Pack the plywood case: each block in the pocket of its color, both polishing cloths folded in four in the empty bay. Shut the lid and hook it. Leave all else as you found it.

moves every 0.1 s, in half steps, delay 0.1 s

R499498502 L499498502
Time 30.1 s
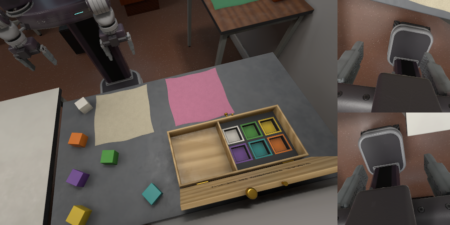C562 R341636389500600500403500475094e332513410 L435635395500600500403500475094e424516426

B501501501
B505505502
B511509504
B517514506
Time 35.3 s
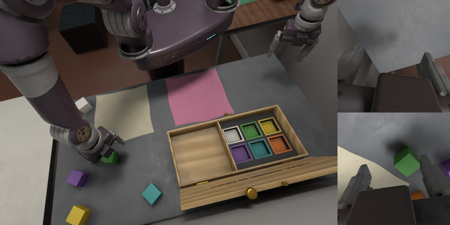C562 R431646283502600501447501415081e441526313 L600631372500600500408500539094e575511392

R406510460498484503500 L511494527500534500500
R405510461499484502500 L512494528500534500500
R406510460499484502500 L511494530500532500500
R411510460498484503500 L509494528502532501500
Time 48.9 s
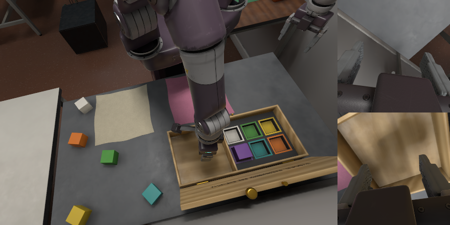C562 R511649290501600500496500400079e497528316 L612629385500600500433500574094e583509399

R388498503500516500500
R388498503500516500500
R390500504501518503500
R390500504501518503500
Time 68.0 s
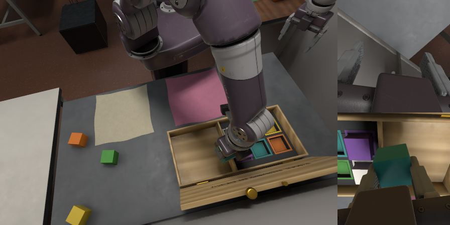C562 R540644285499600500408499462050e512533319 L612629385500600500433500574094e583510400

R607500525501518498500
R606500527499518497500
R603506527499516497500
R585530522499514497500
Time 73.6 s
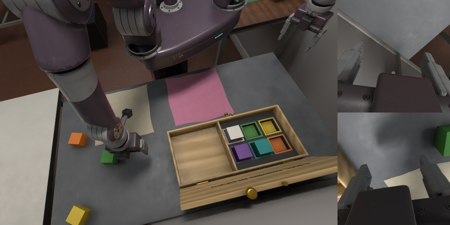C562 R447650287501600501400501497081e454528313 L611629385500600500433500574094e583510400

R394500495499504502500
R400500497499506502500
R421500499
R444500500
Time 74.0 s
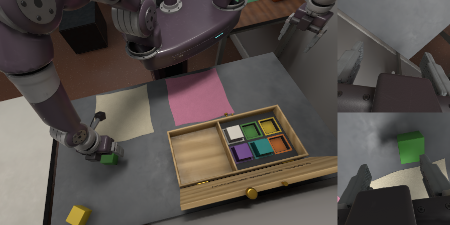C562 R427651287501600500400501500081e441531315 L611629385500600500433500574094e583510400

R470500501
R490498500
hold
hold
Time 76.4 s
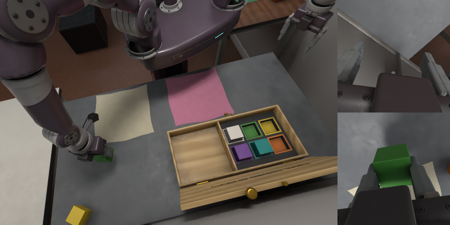C562 R425649288499600500400499500050e441529316 L611629385500600500433500574094e583510399

R589460508501496498500
R604486511501496498500
R610498510501494498500
R608498509
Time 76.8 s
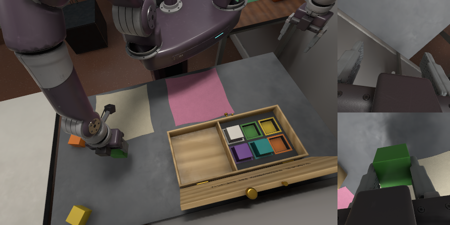C562 R447644289499600500400499497050e455523317 L611629385500600500433500574094e583510399

R609498512501496498500
R609500512499494497500
R609500515499494497500
R608498516501496498500
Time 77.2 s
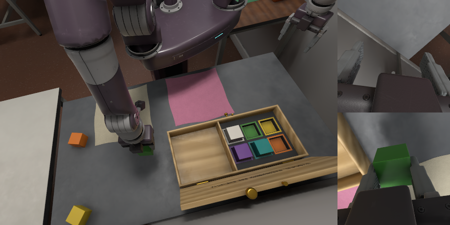C562 R471644291499600500400499494050e471522317 L611629385500600500433500574094e583510399

R610498517501496498500
R608500519501494496500
R606500522501494496500
R606498522499496497500
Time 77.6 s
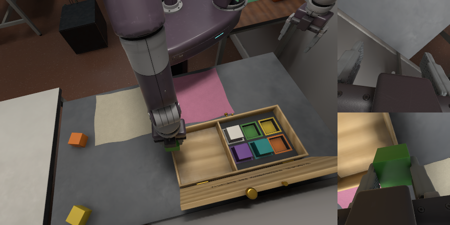C562 R495644294499600500401499490050e487522320 L612629385500600500433500574094e583510399

R608498523499496497500
R607500525501494498500
R607500525501494498500
R607498525
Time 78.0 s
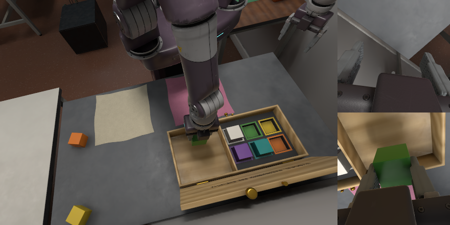C562 R519644299498600500401498486050e501524325 L612629385500600500433500574094e583510400

R606498527501496496500
R608498526501494496500
R607500525501494498500
R608500523501494498500
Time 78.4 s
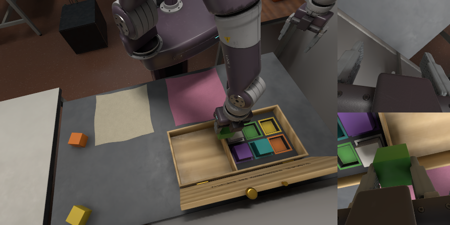C562 R542644305499600500401499483050e514528330 L612629385500600500433500574094e583510400

R608500523
R602506524499496497500
R581532520499496497500
R557556513501496498500
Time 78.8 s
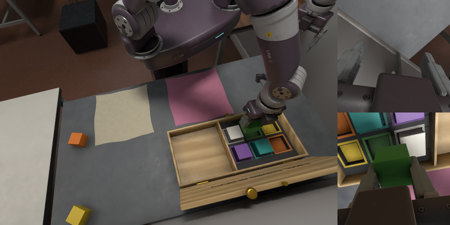C562 R564647309499600500402499480050e526536333 L612629385500600500433500574094e583510400

R529560508
R508548503
R499528502
R497508501499500497500
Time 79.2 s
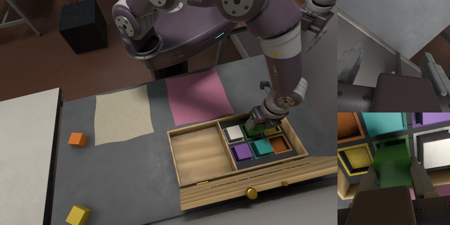C562 R568658310499600500402499479050e530546332 L612629385500600500433500574094e583510400

hold
hold
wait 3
R496498499
hold
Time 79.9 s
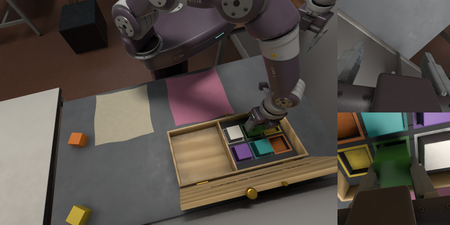C562 R568658310500600500402500479050e530546332 L612629385500600500433500574094e583510400

hold
hold
R499500502
R501504503
R501506503498500499500
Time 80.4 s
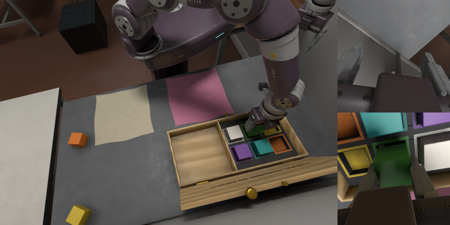C562 R568659310500600500402500479050e530546332 L612629385500600500433500574094e583510400

R499508502
R497508501
R497508501
R497508501
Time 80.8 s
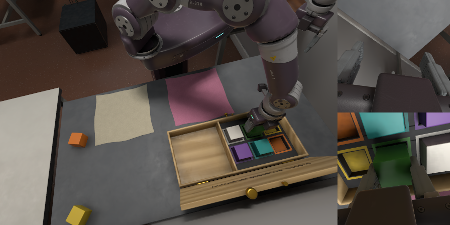C562 R568661310500600500402500479050e531548332 L612629385500600500433500574094e583510400

R497510501
R497510501
R497508501
R497508501
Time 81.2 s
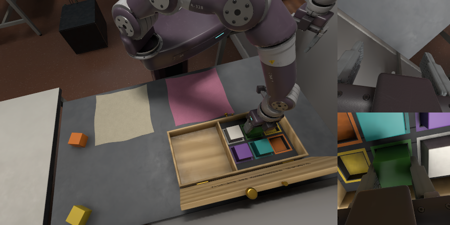C562 R568663310500600500402500479050e532550332 L612629385500600500433500574094e583510400

R497510501
R497508501
hold
hold
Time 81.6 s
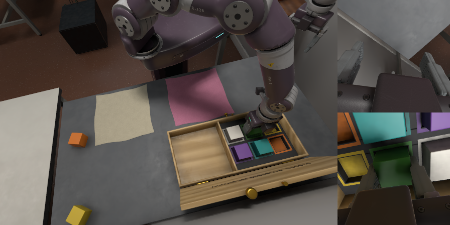C562 R568665310500600500402500479050e532551331 L612629385500600500433500574094e583510400

R498500499500500500511
R498496499
R497478501
R496454499
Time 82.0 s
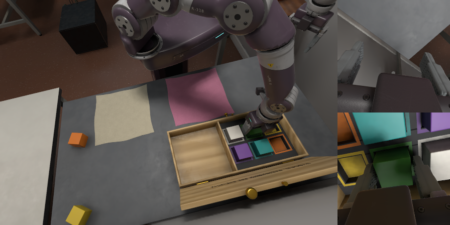C562 R568663310500600500402500479061e532550332 L612629385500600500433500574094e583510400

R487430498500498500500
R469420496500494500512
R436444487500488500500
R406478481502482501506
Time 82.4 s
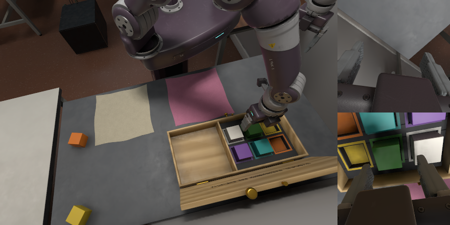C562 R561650308501600499403501474073e524536332 L612629385500600500433500574094e583510400

R391496478501480503500
R389500477501480503500
R389500477500478500500
R388500479499478502500
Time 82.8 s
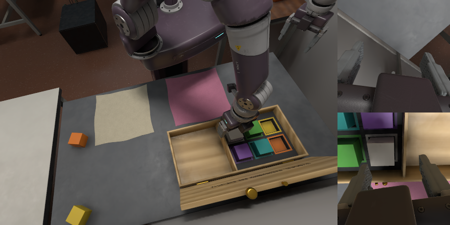C562 R537649303501600500409501459079e512530327 L612629385500600500433500574094e583510400

R388500479501480503500
R388500479501480503500
R389500477499478502500
R389500477499478502500e438490467 Le499500502
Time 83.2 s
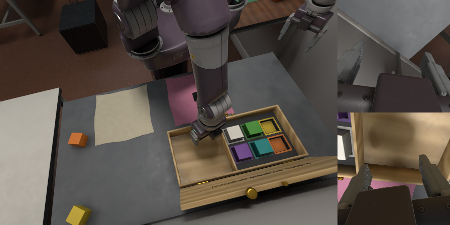C562 R513649298501600500417501445079e499527321 L612629385500600500433500574094e583510400

R391500478499480502500
R390502480499480502500
R389500481501478503500
R388500483501478503500
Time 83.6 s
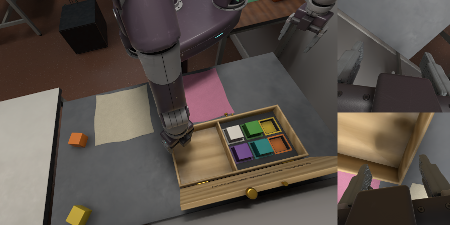C562 R489650293501600500426501432079e483526315 L611629385500600500433500574094e583510400

R390500487499480502500
R389500491499480502500
R388500500499478502500
R388500508499478502500
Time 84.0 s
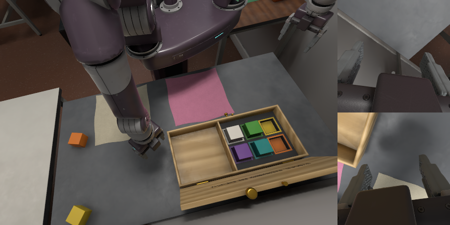C562 R465650292501600500438501421079e466526313 L611629385500600500433500574094e583510400

R389500513499478504500
R389500516499480504500
R388500518499480502500
R390500519499478502500
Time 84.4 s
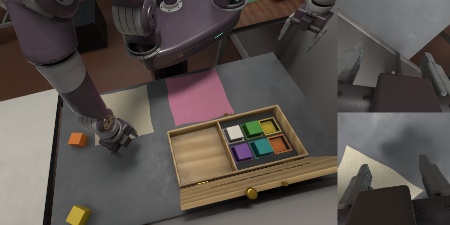C562 R441650295501600500452500412079e449526316 L611629385500600500433500574094e583510400

R390500521499478502500
R391500524500480500500
R391500524499480497500
R390500521498478496500
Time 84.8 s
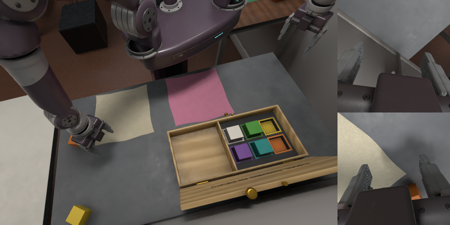C562 R417650300503600499466500406079e433529322 L611629385500600500433500574094e583510400

R393500521497478493500
R396500520498480492500
R396500520497480491500
R401500519496480488500
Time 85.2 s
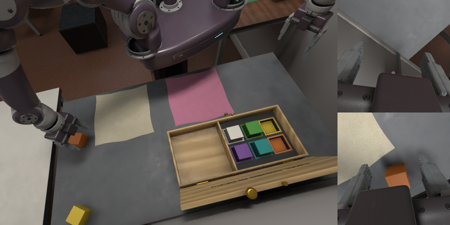C562 R394651304511599498482500402079e418535329 L611629385500600500433500574094e583510400

R423500517498484489500
R446500511499490494500
R474498506498494499500
R493498503
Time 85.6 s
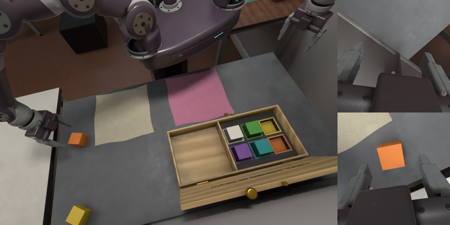C562 R381651307518598498491500400079e410541332 L611629385500600500433500574094e583510400

hold
hold
hold
hold
hold
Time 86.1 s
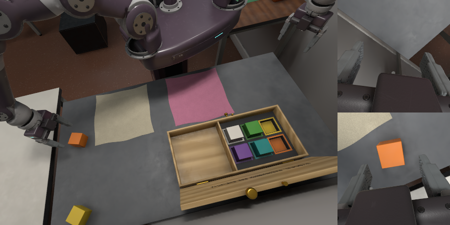C562 R381651307517599498491500400079e410541332 L611629385500600500433500574094e583510400

R504498501
hold
hold
hold
R502518504
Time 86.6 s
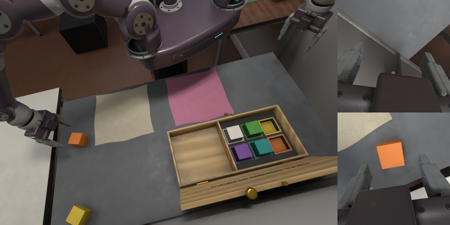C562 R381651307517599498491500400079e411541332 L611629385500600500433500574094e583510400

R503538507
R504552505
R507558505500500500500
R508552503
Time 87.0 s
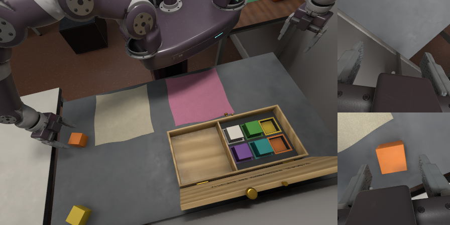C562 R382660308517598498491500400079e408549330 L611629385500600500433500574094e583510400

R508542503
R506522502
hold
hold
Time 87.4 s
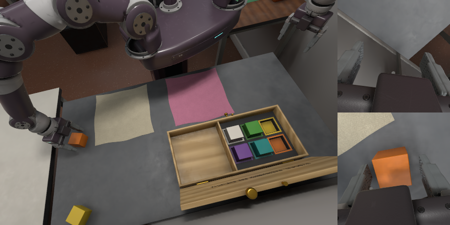C562 R383668308518598499491500400079e407554329 L611629385500600500433500574094e583510400

R502498501500500500460
R502498501500500500460
R500498500500500500460
R499498502500500500490
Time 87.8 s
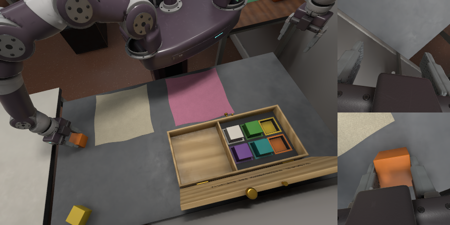C562 R383668308517598499491500400050e407554329 L611629385500600500433500574094e583510400

R501494503500500500490
R502476501500500500490
R502454501
R504426501
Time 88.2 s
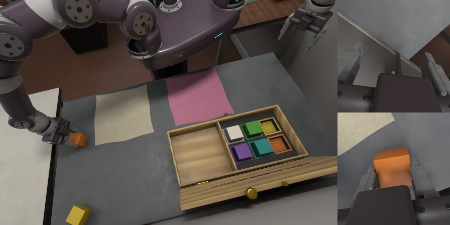C562 R383665308517598498491500400050e408550330 L611629385500600500433500574094e583510400

R512408501500500500500
R535412495501498506500
R564430488502498508500
R587460483502496511500
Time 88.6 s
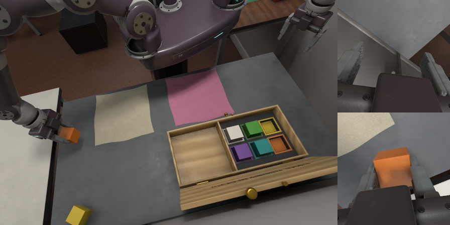C562 R388647307513599498492500400050e418532331 L611629385500600500433500574094e583510400

R600486482503494514500
R606496481501496513500
R606498481502496508500
R606498481501496506500
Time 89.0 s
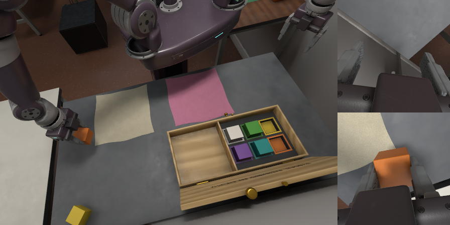C562 R410644302503600500495500400050e433525326 L611629385500600500433500574094e583510400

R607498479499494504500
R607498479
R606498481500496500500
R606500481498494499500
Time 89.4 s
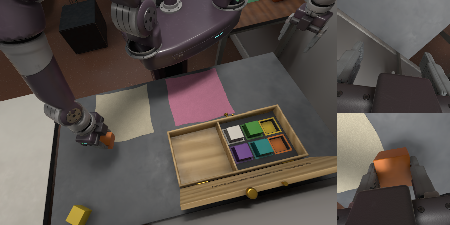C562 R433644297499600500498500400050e448522321 L611629385500600500433500574094e583510400

R609500480499496497500
R608498485499496497500
R607498489499496497500
R609498493499496497500
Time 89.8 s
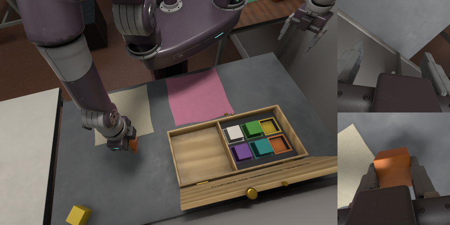C562 R457644292499600500502500400050e464521318 L611629384500600500433500574094e583510400

R610498496499494497500
R608498499499494497500
R608498502499496497500
R609500505501496498500
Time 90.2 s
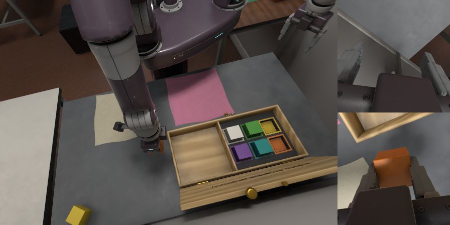C562 R481644291499600500506500400050e480522318 L611629385500600500433500574094e583510400

R610500506501496498500
R609498505499496497500
R609498505501494496500
R609498505501494496500
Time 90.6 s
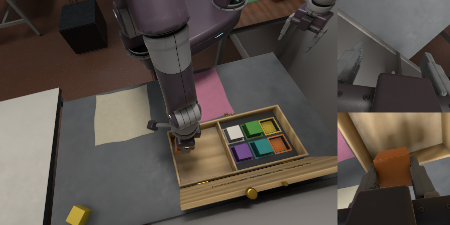C562 R506644292499600500509500400050e495524320 L612629385500600500433500574094e583510400

R610498506499496497500
R610498506501496496500
R611498504502496494500
R613500505502496490500
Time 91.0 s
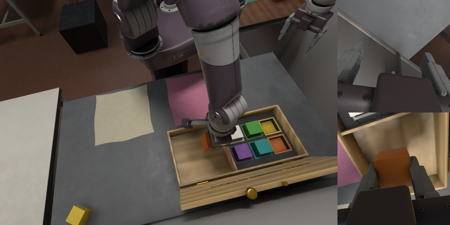C562 R530644293500600500512500401050e508528323 L612629385500600500433500574094e583510400

R613500505502494487500
R613498505503494482500
R615496506502496480500
R615496506503496482500
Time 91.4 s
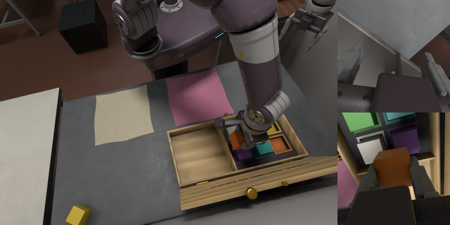C562 R555644294509600502516501401050e518534325 L612629385500600500433500574094e583510400

R611498504502496487500
R611500504501496491500
R607506503499496494500
R585530503499496497500
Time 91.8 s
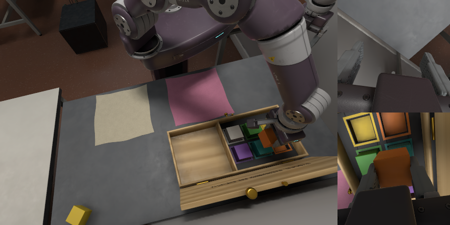C562 R580644295516599504519501402050e528545326 L612629385500600500433500574094e583510400

R559554502
R530560502
R507550500
R500526500
